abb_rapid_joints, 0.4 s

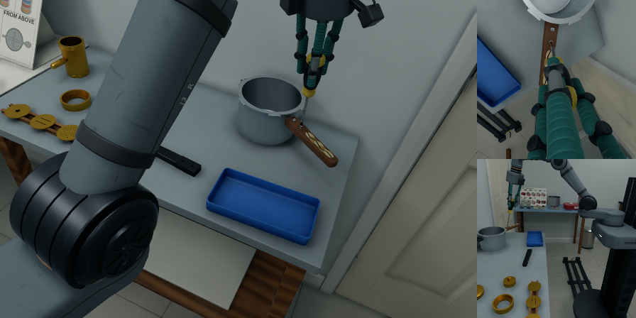R joints 19 -6 33 59 -26 89 -145, 687 -155 257, 23 -5 -97, 93 29 20, 32. Torso joints 719. Base. Camera 66 -242 592, 68 23 -69, 41 -91 10
MoveAbsJ [18.8,-6.5,33.2,58.8,-26.2,88.9,-145.1], vmax, fine, tool0;
g_MoveTo 31.9;
Set_torso [719.1];
Set_base [0.0,0.0,0.0];

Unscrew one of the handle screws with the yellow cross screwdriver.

MoveAbsJ [19.4,-7.5,33.4,58.9,-26.3,88.8,-150.8], vmax, fine, tool0;
g_MoveTo 0.0;
